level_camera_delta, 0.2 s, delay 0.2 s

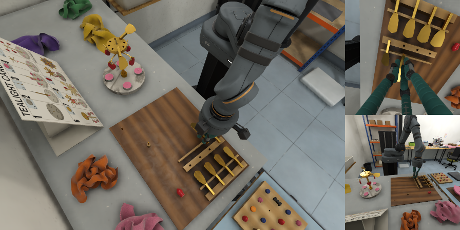R 163 619 231, -1 100 -1, 14 -1 -99, 14. Base. Camera 700, 7 89 45, 100 -8 0

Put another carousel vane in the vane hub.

R434449568502507500494 B500500500
